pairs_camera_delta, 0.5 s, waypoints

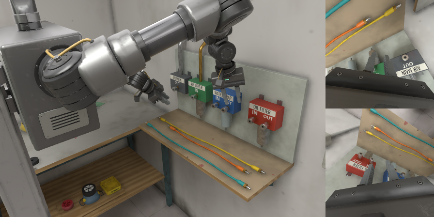R 261 -32 1004, 32 77 55, -93 13 35, 35. L 21 -43 1341, 64 42 64, -10 -78 61, 24. Camera 720, -7 -89 -44

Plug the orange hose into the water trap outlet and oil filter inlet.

R: position x=+20 y=+109 z=+27 rotation rx=-15.7 ry=-19.3 rz=-8.3 | L: position x=+15 y=+54 z=+14 rotation rx=+3.3 ry=+4.7 rz=+32.5
